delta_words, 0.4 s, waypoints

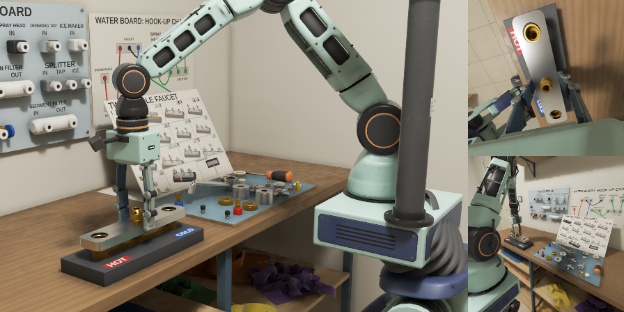R -198 384 1159, 1 100 0, -83 1 56, 57. Base. Camera 467, 0 21 98, 100 -1 0

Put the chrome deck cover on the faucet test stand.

R down 9 tipaway 0 close 9 B500500500
